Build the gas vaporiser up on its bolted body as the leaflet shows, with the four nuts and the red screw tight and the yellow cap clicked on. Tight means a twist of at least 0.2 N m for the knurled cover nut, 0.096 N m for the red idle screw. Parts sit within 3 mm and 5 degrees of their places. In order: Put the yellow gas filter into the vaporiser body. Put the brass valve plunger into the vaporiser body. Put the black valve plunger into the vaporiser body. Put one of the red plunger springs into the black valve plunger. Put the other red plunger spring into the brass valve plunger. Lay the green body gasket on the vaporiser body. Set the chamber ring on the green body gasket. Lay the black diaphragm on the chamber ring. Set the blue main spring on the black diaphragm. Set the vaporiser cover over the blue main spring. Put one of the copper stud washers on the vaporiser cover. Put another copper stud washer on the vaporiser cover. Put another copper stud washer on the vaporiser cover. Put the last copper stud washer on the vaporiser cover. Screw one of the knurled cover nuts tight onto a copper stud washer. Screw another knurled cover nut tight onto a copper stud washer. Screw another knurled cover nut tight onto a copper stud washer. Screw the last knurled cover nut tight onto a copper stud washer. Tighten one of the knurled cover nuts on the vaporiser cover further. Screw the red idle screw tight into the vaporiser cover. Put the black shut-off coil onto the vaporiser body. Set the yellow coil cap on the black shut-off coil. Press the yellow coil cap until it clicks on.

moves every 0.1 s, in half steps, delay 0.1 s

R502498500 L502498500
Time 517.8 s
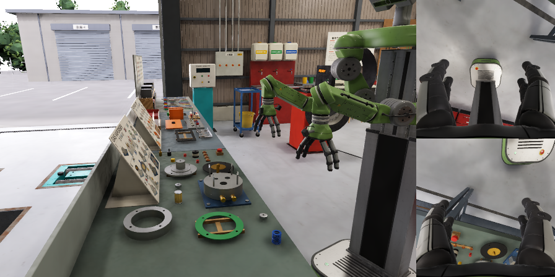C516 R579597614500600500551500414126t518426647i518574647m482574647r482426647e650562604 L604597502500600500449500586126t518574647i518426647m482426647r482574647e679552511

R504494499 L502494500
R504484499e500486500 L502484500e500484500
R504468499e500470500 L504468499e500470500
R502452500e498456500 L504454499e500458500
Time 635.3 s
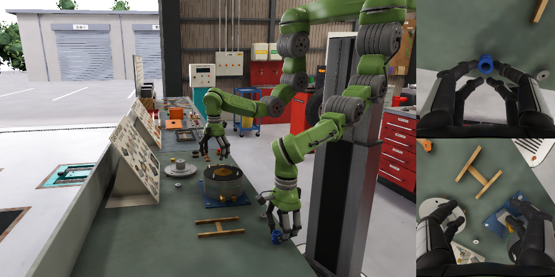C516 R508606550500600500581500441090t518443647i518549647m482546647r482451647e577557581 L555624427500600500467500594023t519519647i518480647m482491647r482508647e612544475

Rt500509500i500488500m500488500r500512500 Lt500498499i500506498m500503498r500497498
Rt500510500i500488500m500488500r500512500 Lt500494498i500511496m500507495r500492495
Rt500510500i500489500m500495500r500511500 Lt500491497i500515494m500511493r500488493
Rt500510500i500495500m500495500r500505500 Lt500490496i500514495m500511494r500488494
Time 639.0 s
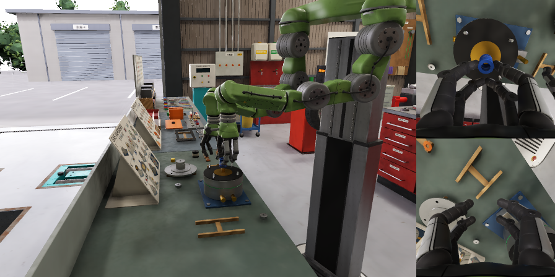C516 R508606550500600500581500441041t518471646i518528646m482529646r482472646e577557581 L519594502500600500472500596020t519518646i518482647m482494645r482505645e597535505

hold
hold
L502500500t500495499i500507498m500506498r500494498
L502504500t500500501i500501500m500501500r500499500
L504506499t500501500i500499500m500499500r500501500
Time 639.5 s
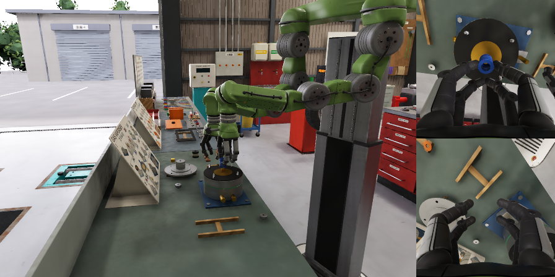C516 R508606550500600500581500441041t518471646i518528646m482529646r482472646e577557581 L519595502500600500472500596020t519518646i518482647m482494645r482505646e597535505

L504506499t500501499r500501499
L504508499
L502512500
L502516500
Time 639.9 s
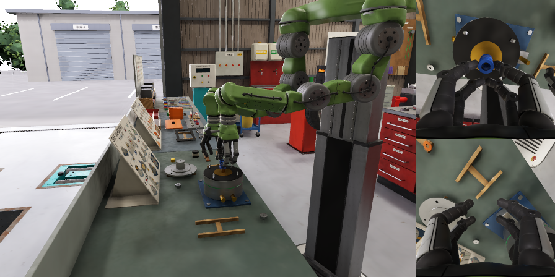C516 R508606550500600500581500441041t518471646i518528646m482529646r482472646e577557581 L519596502500600500472500596024t519520646i518480647m482492646r482507645e597535505

L502518500
L504512499
hold
hold
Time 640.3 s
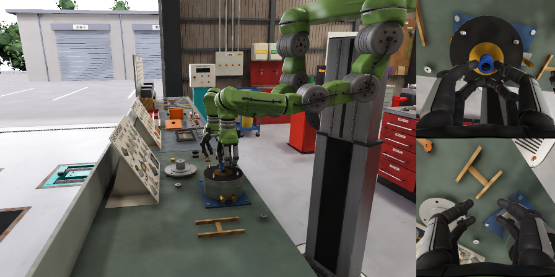C516 R508606550500600500581500441041t518471646i518528646m482529646r482472646e577557581 L519600502500600500472500596024t519520646i518480647m482492646r482507645e597537505

R473498505 Lt500502500i500497500m500497500r500503500
R441498512 Lt500508500i500491500m500486500r500514501
R415500515 Lt500509500m500483501r500518501
R408500518 L500496500t500505500i500495500m500486501
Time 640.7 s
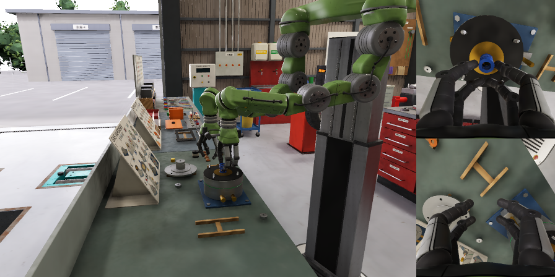C516 R502606551500600500581500441041t518471646i518529646m482529646r482472646e572556580 L520600502499600500472500596030t519524646i518477647m482488646r482511646e597537505

R404498519 L500468500t499500500i500500499
R406498519 L505442497t500498500r500504500
R408498518501500504500 L523448473i500501500m500498500
R416502519 L542478445
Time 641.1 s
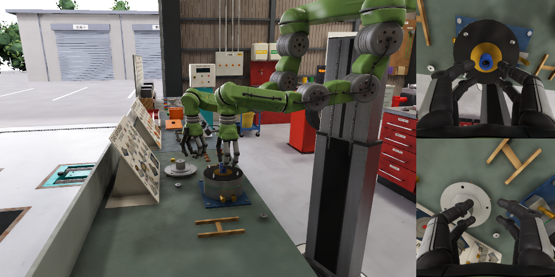C516 R482607554501600500581499441041t518471646i518529646m482529646r482471646e555550578 L519594502499600500472500596038t518528646i518474646m482475646r482526646e597535505

R443512511 L551510427
R471520506 L553530420e535514471
R490516502 L555540420
L553540420
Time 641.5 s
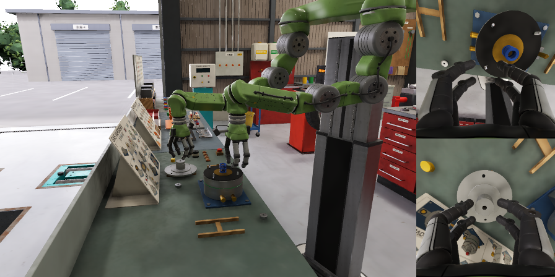C516 R469609557501600500581500441041t518471646i518529646m482529646r482471646e543543577 L528594489499600500472500596037t519527646i518474647m482474647r482527646e605537500

L552540424
L549538429
L540530443
L529522460
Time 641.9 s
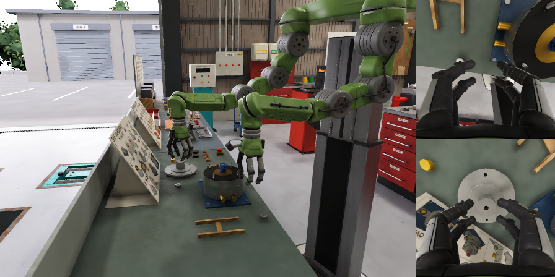C516 R468610557500600500581500441041t518471646i518529646m482529646r482471646e543543577 L538603473499600500472500596037t519527646i518474647m482474647r482527646e613541496

L518512478
hold
L502498500
hold
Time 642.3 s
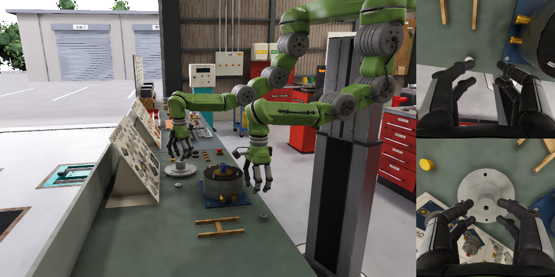C516 R468610557500600500581500441041t518471646i518529646m482529646r482471646e543543577 L542606467500600500472500596037t519527646i518474647m482474647r482527646e615542494

hold
hold
R504498497
hold
hold
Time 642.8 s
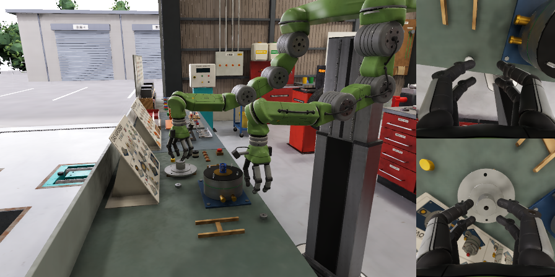C516 R468610557500600500581500441041t518471646i518529646m482529646r482471646e543543577 L542606467500600500472500596037t519527646i518474647m482474647r482527646e615542494

hold
R504516499
R504534499
R504540499
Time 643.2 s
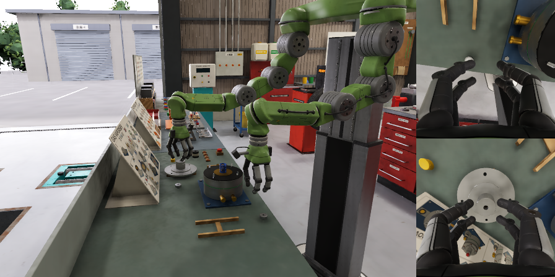C516 R468611557500600500581500441041t518471646i518529646m482529646r482471646e543543577 L542606467500600500472500596037t519527646i518474647m482474647r482527646e615542494

R500528500
R502516502498502500500
hold
hold
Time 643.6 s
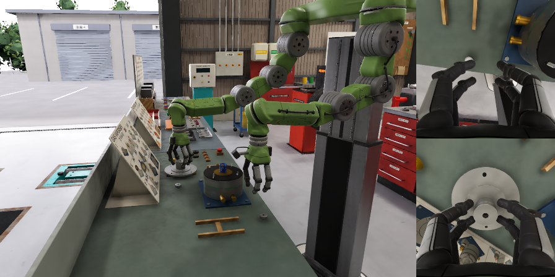C516 R468618557500600500580500440041t518471646i518529646m482529646r482471646e542544577 L541606467500600500472500596037t519527646i518474647m482474647r482527646e615542494

hold
hold
Rt500502500i500498500m500498500r500502500
Rt500505500i500496500m500495500r500504500
Ri500496500r500504500
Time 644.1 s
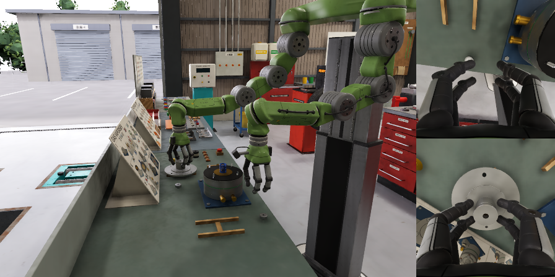C516 R468618557500600500580500440040t518472646i518528646m482528646r482472646e542544577 L542606468500600500472500596037t519527646i518474647m482474647r482527646e615542494

Rt500505500i500496500m500495500r500504500
Rt500505500i500496500m500495500r500504500
Rt500504500i500496500m500495500r500504500
Rt500499500i500496500m500501500r500504500
Rt500499500i500501500m500501500r500504500
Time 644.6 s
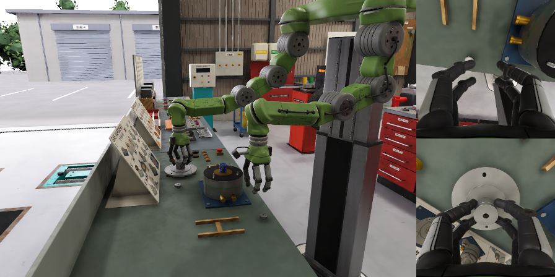C516 R468618557500600500580500440028t518478647i518522647m482522647r482478647e543544577 L542606467500600500472500596037t519527646i518474647m482474647r482527646e615542494

Rt500506498i500493498m500491497r500507498
Rt500517494i500479492m500477491r500520492
R504498499t500519493i500474489m500473489r500525489
Ri500476490
R504492499i500476490m500474489r500525489
R502472500t499517493i500476490m500474489r500526489
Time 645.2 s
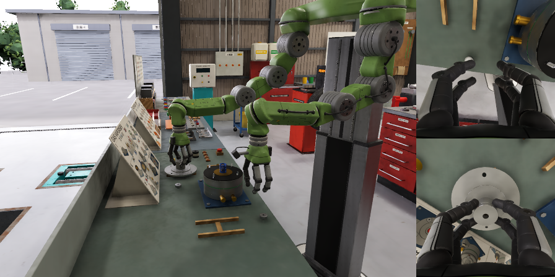C516 R468618557500600500580500440022t519481646i518519646m482520646r482480646e543544577 L542606468500600500472500596037t519527646i518474647m482474647r482527646e615542494

R502444500t499518492i500474488m500472487r500528487
R502416500t499521491i500471486m500469485r500531485
R507396496t499522489i500468484m500466483r500534483
R517392482
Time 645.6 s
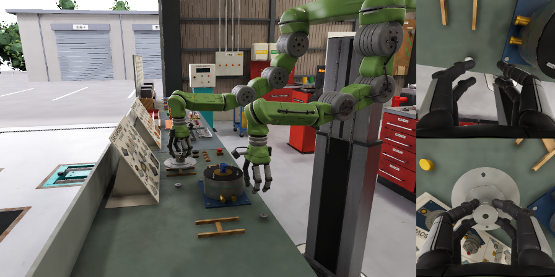C516 R468607557500600500580500440021t519482646i518519646m482520646r482481646e544543577 L541606468500600500472500596037t519527646i518474647m482474647r482527646e615542494

R532402465r500533483
R548428444
R561452429
R570472419
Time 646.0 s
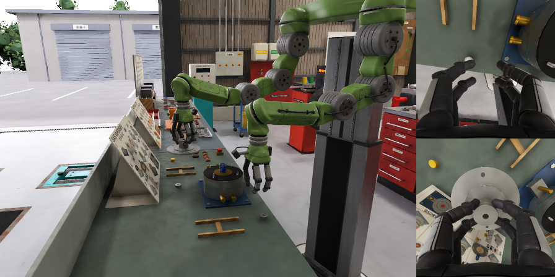C516 R475590549499600499580500440020t520483645i518519645m482520646r482481646e547541575 L542606468500600500472500596037t519527646i518474647m482474647r482527646e615542494

R573480416
R573484416
R573486416
R573486416e530494466 Le496502499
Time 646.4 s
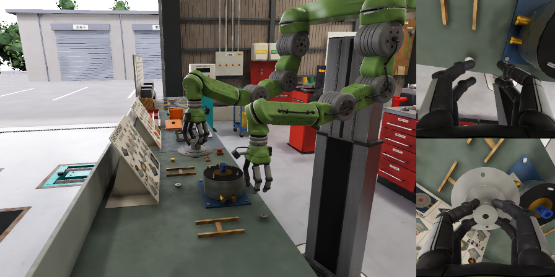C516 R489586532499600500580500440020t520483645i518519645m482520646r482481646e555542569 L542606467500600500472500596037t519527646i518474647m482474647r482527646e615542494

R573486416
R573486418
R571486418
R570488421t498521491i501468484m501466483r501532484
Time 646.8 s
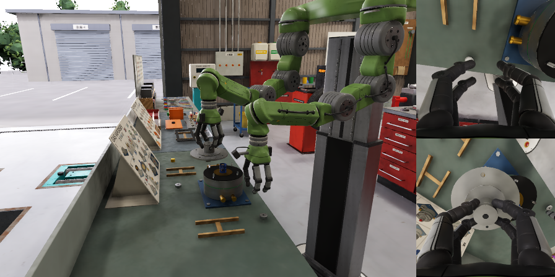C516 R504584515499600500580500440020t520483645i518519645m482520646r482481646e562542562 L542606467500600500472500596037t519527646i518474647m482474647r482527646e615543494

R565492426
R545508450
R525520473
R509518494
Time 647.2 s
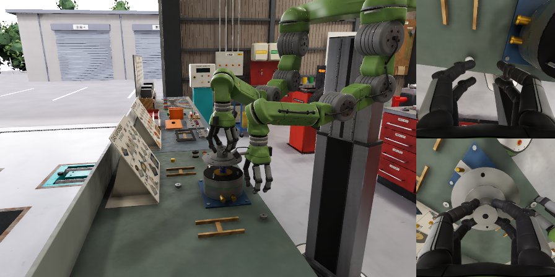C516 R515585501500600500580501440020t519483646i518519645m482519646r482481646e566542556 L542606467500600500472500596037t519527646i518474647m482474647r482527646e615543494

hold
R501496504500500500500t498521490i501469484m501466483r501532484
Ri501469484m501466483r501532484
Ri501469484m501466483r501532484
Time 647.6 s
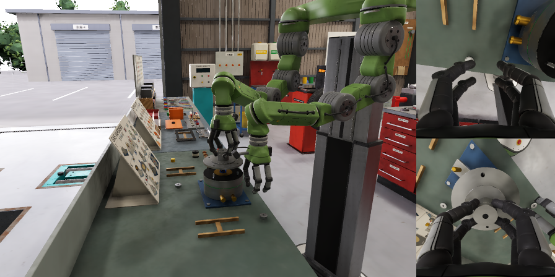C516 R515587501500600500580500440020t519483646i518519645m482519646r482481646e567544556 L542606467500600500472500596037t519527646i518474647m482474647r482527646e615543494

Ri501469484m501466483r501532484
R502500502500504500500i501469484m501466483r501532484
R503504504500508500500i501469484m501466483r501532484
R503506504i501469484m501466483r501532484
R502504502i501469484m501466483r501532484
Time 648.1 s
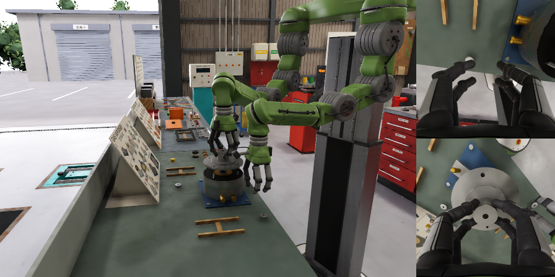C516 R515588501500600500578500438020t519483646i518519645m482519646r482481646e567544556 L542606467500600500472500596037t519527646i518474647m482474647r482527646e615543494

R502506502i502469484m502466483r502532484
R502508502i502469484m502466483r502532484
R502510502i502469484m502466483r502532484
R502510502i502469484m502466483r502532484
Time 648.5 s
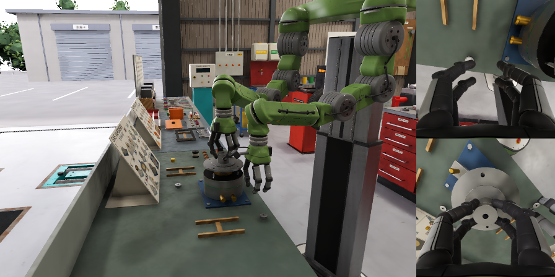C516 R515590501500600500578500437020t519483646i518519645m482519646r482481646e567545556 L542606467500600500472500596037t519527646i518474647m482474647r482527646e615543494

R502508502i502469484m502466483r502532484
R502506502i502469484m502466483r502532484
R500504502i502469484m502466483r502532484
R500506502i502469484m502466483r502532484
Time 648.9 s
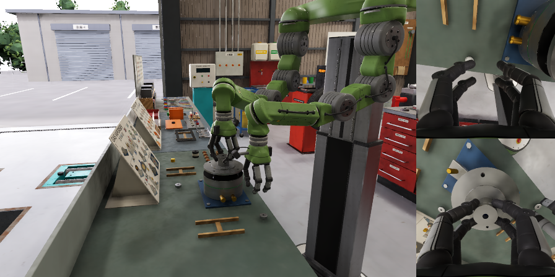C516 R515593501500600500578500437020t519483646i518519645m482519646r482481646e567546556 L542606467500600500472500596037t519527646i518474647m482474647r482527646e615543494

R502510502i502469484m502466483r502532484
R502510502498502500500i502469484m502466483r502532484
R500508502i502469484m502466483r502532484
R500504500i502469484m502466483r502532484
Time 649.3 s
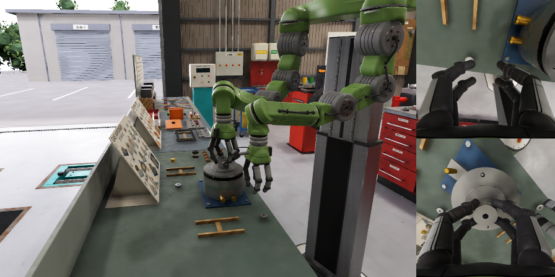C516 R515595501500600500578500437020t519483646i518518645m482519646r482481646e567547556 L542606467500600500472500596037t519527646i518474647m482474647r482527646e615543494

R504500501i502469484m502466483r502532484
R509498502i502469484m502466483r502532484
R505498503i502469484m502466483r502532484
R499498504i502469484m502466483r502532484
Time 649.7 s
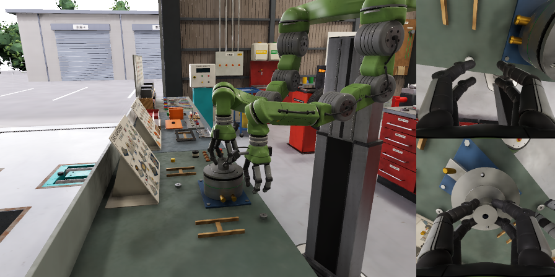C516 R516596501500600500577500437020t519483646i518518645m482519646r482481646e568548557 L542606467500600500472500596037t519527646i518474647m482474647r482527646e615543494

R498498500i502469484m502466483r502532484
R504498497i502469484m502466483r502532484
R504500499i502469484m502466483r502532484
R505502503i502469485m502466483r502532484
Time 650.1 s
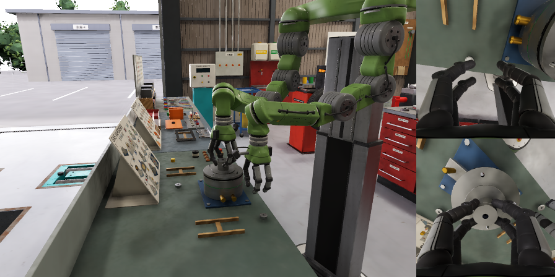C516 R515597501500600500577500437020t519482646i518518645m482519646r482481646e567548557 L542606467500600500472500596037t519527646i518474647m482474647r482527646e615543494

Ri502469485m502466483r502532484
R502498502i502469484m502466483r502532484
Ri502469484m502466483r502532484
Ri502469484m502466483r502532484
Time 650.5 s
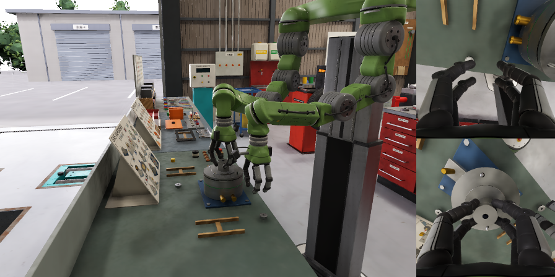C516 R515598501500600500577500437020t519483646i518518645m482519646r482481646e568548557 L542606467500600500472500596037t519527646i518474647m482474647r482527646e615543494

Ri503469485m502466483r502532484
Ri503469485m503466483r503532484
Ri503469485m503466483r503532484
R501496504i503469484m503466483r503532484
Ri503469484m503466483r503532484
Ri503469485m503466483r503532484
Ri503469485m503466483r503532484
Ri503469485m503466483r503532484
R502498502t499511496i502483494m502482494r502517494
R502498502500498500500t500499500i500499500m500499500r500501500
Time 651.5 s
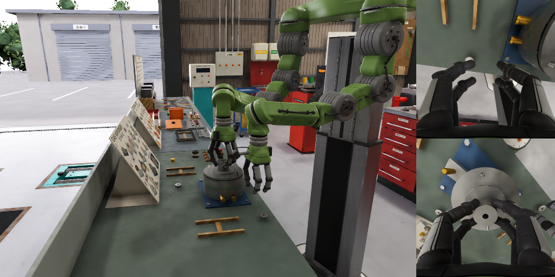C516 R515598501500600500577500437020t519482646i518518645m482519646r482481646e568549557 L542606467500600500472500596037t519527646i518474647m482474647r482527646e615543494

Ri500501500m500501500r500499500
Rt500499500i500501500r500499500
Rt500499499i500501499m500501499r500499499
Rt500498500i500502500m500502500r500499500
R502488502t499492500i500508500m500507500r500493500
R502470502t499490500i500509500m500508500r500492500
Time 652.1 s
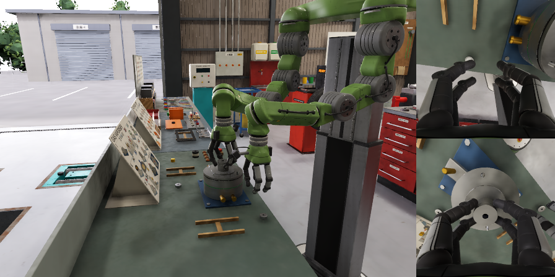C516 R515598501500600500578500437026t520479646i518522646m482523646r482477646e567548557 L542606467500600500472500596037t519527646i518474647m482474647r482527646e615543494

R502460502t499493500i500506500m500505500r500495500
R502464502t500498500
R502476502
R502488502
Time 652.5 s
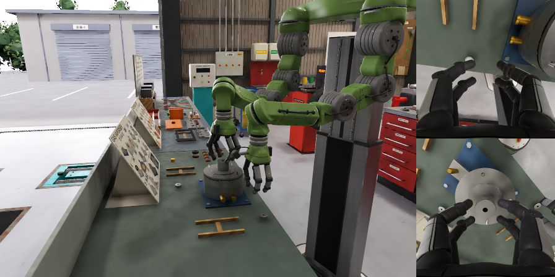C516 R515591501500600499578500437043t519470646i518529646m482529646r482471646e567546556 L542606467500600500472500596037t519527646i518474647m482474647r482527646e615543494

hold
Ri500500501
Rt500500501
Rt500498501i500502501m500502501r500498501
Rt500487504i500513503m500513504r500487504
Rt500472503i500528503m500528503r500472503
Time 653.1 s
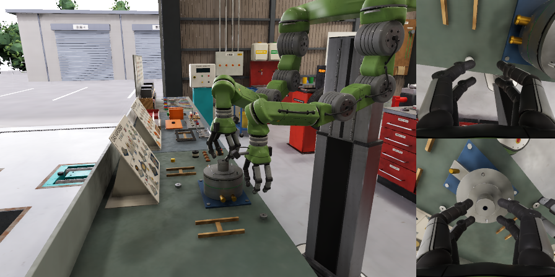C516 R515590501500600500578500437044t519470647i518530647m482530646r482470647e567545556 L542606467500600500472500596037t519527646i518474647m482474647r482527646e615543494

Rt499465501i500537500m500537500r500463500
Rt499470497i500531497m500531497r500469497
Rt500484496i500518496r500482496
Rt500493498
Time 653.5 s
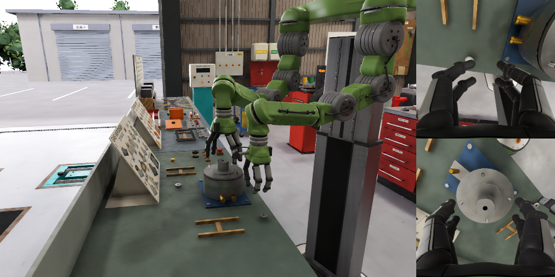C516 R515590501500600500578500437118t518433649i518567649m482567649r482433649e567545556 L542606467500600500472500596037t519527646i518474647m482474647r482527646e615543494

Rt500498499m500502499
hold
R500482510500506500500t500511500i500495500m500495500r500505500
R495454525500516500500t500512500i500489500m500489500r500511500
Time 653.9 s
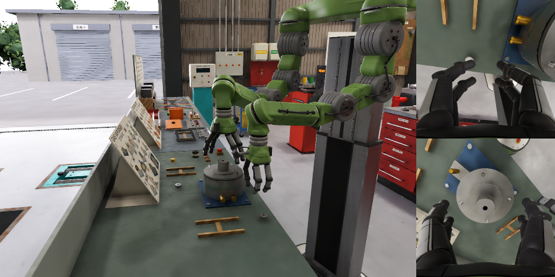C516 R515590501500600500578500437126t518426647i518574647m482574647r482426646e567545556 L542606467500600500472500596037t519527646i518474647m482474647r482527646e615543494

R490454553500524500500t500511500i500488500m500489500r500512500
R486482584500530500500t500507499i500489499m500490499r500511499
R482516605502532500500t500505500i500489500m500490500r500511500
R481532610502532500500t500504500i500488500m500490500r500512500
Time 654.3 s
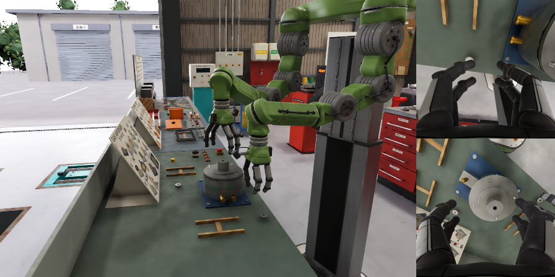C516 R513583511500600499568500426103t518440647i518560647m482560647r482440647e567545562 L542606467500600500472500596037t519527646i518474647m482474647r482527646e615543494

R481540610502532500500t500505500i500488500m500489500r500512500
R481542608502532500500t500507499i500488496m500490499r500512496
R480542606502532500500t500508500i500488491m500489495r500512491
R482542605502532500500t500508500i500487485m500488489r500513485
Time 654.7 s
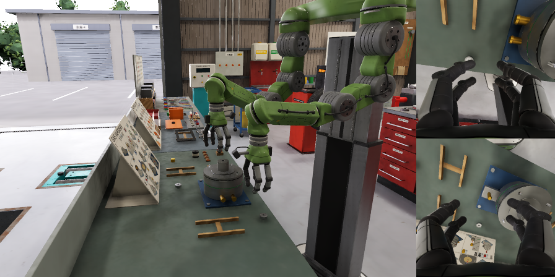C516 R509591533500600499549500413081t518448647i518545646m482547647r482455646e571552573 L542606467500600500472500596037t519527646i518474647m482474647r482527646e615543494

R482542605502532500500t500508496i500489488m500488485r500511488
R482542605502532500500t500509492i500490493m500490489r500510493
R482540605500532502500t500509489i500490498m500490494r500510498
R482540605500532502500t500512488i500495499m500491498r500505499
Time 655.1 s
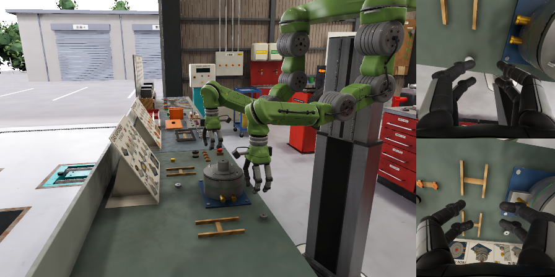C516 R505600555500600500528500404054t518459643i518529631m482531632r482471631e574557582 L542606467500600500472500596037t519527646i518474647m482474647r482527646e615543494

R482540604502532500500t500510492i500496500m500495500r500504500
R480540604502532500500t500508496m500496500
R480540606502532502500t500506499m500498500
R482538605502532502500t500505500
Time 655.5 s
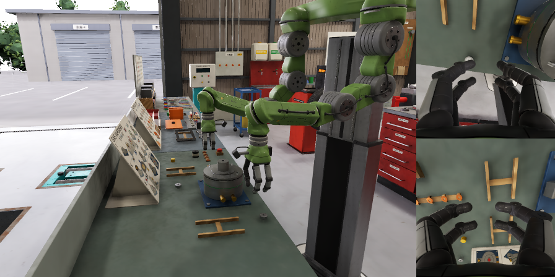C516 R500608576501600500505499400035t518472631i518523631m482523631r482477631e575560589 L542606467500600500472500596037t519527646i518474647m482474647r482527646e615543494

R482538604502530502500t500504500
R481540600500530502500
R486540582500526502500
R492540555502520502500
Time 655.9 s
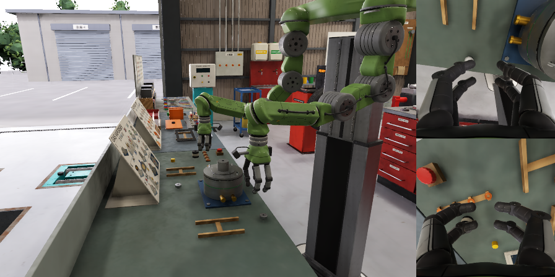C516 R496617598500600500483500401029t518478631i518522631m482522631r482478631e573562594 L542606468500600500472500596037t519527646i518474647m482474647r482527646e615543494

R497530527502512502500
R500514508
hold
hold
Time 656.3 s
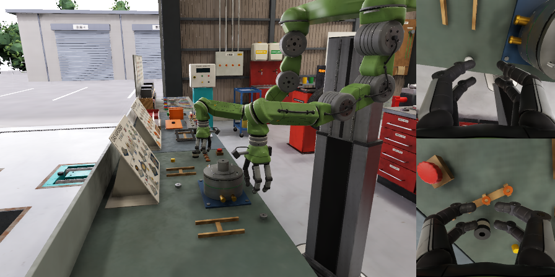C516 R494624606500600500473500404028t518478631i518522631m482522631r482478631e571562596 L541606468500600500472500596037t519527646i518474647m482474647r482527646e615543494

hold
hold
hold
R504498497
hold
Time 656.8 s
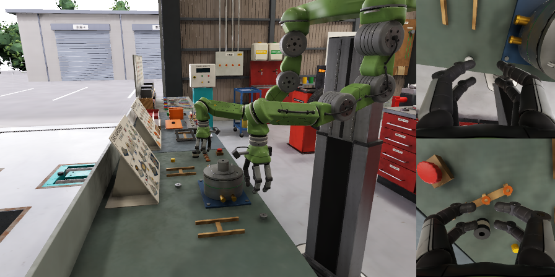C516 R494623605500600500474500404028t518478631i518522631m482522631r482478631e571563596 L542606468500600500472500596037t519527646i518474647m482474647r482527646e615543494

hold
R502498500
hold
R502502500
R500514500
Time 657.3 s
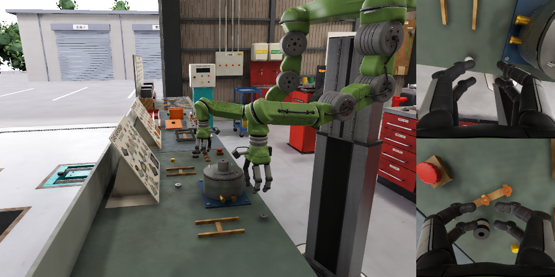C516 R495623605500600500474500404028t518478631i518522631m482522631r482478631e572563596 L542606468500600500472500596037t519527646i518474647m482474647r482527646e615543494

R500528498
R500530498
R502524500
R502512500
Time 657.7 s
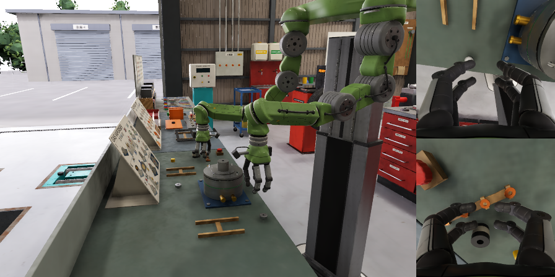C516 R494629605500600500474500404028t518478631i518522631m482522631r482478631e571563596 L541606468500600500472500596037t519527646i518474647m482474647r482527646e615543494

R504502499500500500500
R504498499
hold
Rt500502500i500497500m500497500r500503500
Rt500504500i500495500m500495500r500505500
Rt500504500i500495500m500495500r500505500
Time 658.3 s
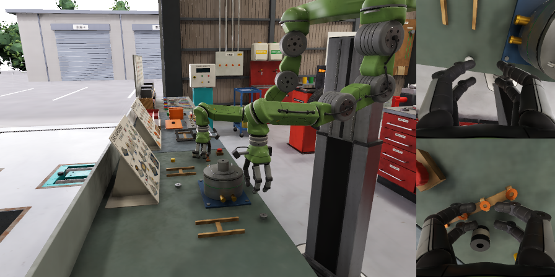C516 R494630605500600500474500404027t518478631i518522631m482521631r482478631e571563596 L542606468500600500472500596037t519527646i518474647m482474647r482527646e615543494

Rt500504500i500495500m500495500r500505500
Ri500495500m500495500r500505500
Rt500503500i500495500m500495500r500505500
Rt500503500i500495500m500495500r500505500
